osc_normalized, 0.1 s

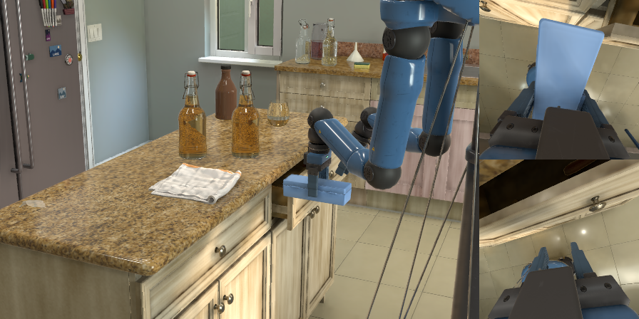R 430 -361 829, 38 14 -92, -3 -99 -17, 46. L 381 3 880, 0 0 -100, 4 -100 0, 82. Base. Camera -354 1862 1579, 46 -84 -29, -88 -48 0

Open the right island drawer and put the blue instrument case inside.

[0.032, -0.092, -0.027, 0.028, -0.141, -0.014, 0.02, 0.000, 0.000, 0.000, 0.000, 0.000, 0.000, -0.54, 0.000, 0.000, 0.000]
